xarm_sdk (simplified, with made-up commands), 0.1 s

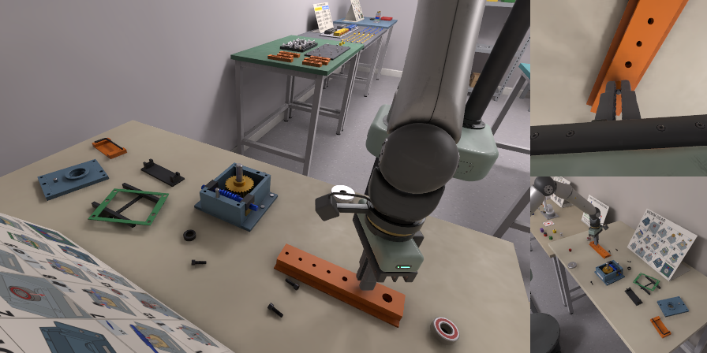R 609 -11 41, 0 0 -100, -87 -49 0, 7. Base. Camera 918 -42 421, -73 -36 -59, -47 88 4
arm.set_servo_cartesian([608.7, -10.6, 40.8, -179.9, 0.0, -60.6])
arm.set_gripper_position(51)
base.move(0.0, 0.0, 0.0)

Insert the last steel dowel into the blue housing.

arm.set_servo_cartesian([605.3, -17.0, 64.8, -179.8, 0.0, -60.6])
arm.set_gripper_position(0)
